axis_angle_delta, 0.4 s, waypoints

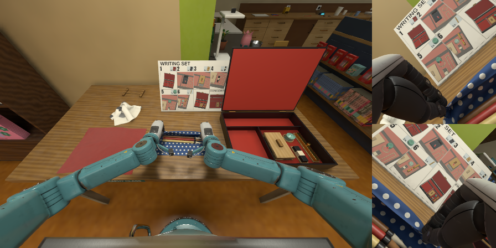R 531 -85 854, 47 0 -88, 88 -1 47, 0, tips 11 40 125, 18 45 124, 4 49 126. L 541 125 856, 48 0 -88, -88 1 -48, 0, tips 13 -42 125, 21 -50 126, 4 -47 125. Base. Head 0 49. Camera 145 0 1363, 66 0 -75, 0 -100 0

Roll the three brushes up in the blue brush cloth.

right position: -1.2 0.0 -0.6; rotation: 0.00 -1.00 0.01 4.2; thumb: 0.5 2.0 -0.7; index: 0.2 -0.9 -0.4; middle: 0.1 -0.8 -0.4
left position: -1.0 0.0 -0.6; rotation: -0.01 -1.00 -0.01 3.9; thumb: 0.3 -1.5 -0.5; index: -0.1 1.1 -0.4; middle: 0.1 0.4 -0.2
base: 0.0 0.0 0.0
